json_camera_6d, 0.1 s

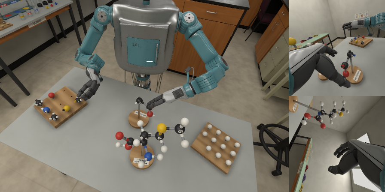R -274 -2 659, -51 78 -35, 71 16 -69, 43, tips 15 18 125, 23 75 126, 7 76 126. L 74 23 712, -43 31 85, 80 -31 52, 96, tips 15 12 123, 24 -105 124, 7 -105 125. Base. Camera 779, 5 -64 -77
{"right": {"position": [-0.274, -0.002, 0.659], "rotation": [0.483, 0.604, 0.634, 0.709, 0.156, -0.688], "gripper": 0.043, "thumb": [0.015, 0.018, 0.125], "index": [0.023, 0.075, 0.126], "middle": [0.007, 0.076, 0.126]}, "left": {"position": [0.074, 0.023, 0.712], "rotation": [-0.423, -0.899, 0.112, 0.798, -0.310, 0.517], "gripper": 0.096, "thumb": [0.015, 0.012, 0.123], "index": [0.024, -0.105, 0.124], "middle": [0.007, -0.105, 0.125]}, "base": [0.000, 0.000, 0.000]}

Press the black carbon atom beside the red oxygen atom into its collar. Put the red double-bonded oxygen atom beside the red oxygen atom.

{"right": {"position": [-0.323, -0.004, 0.695], "rotation": [0.534, 0.624, 0.571, 0.570, 0.233, -0.788], "gripper": 0.043, "thumb": [0.015, 0.018, 0.125], "index": [0.023, 0.075, 0.126], "middle": [0.007, 0.076, 0.126]}, "left": {"position": [0.072, 0.012, 0.718], "rotation": [-0.339, -0.879, 0.334, 0.841, -0.124, 0.527], "gripper": 0.096, "thumb": [0.015, 0.012, 0.123], "index": [0.024, -0.105, 0.125], "middle": [0.007, -0.106, 0.125]}, "base": [0.000, 0.000, 0.000]}
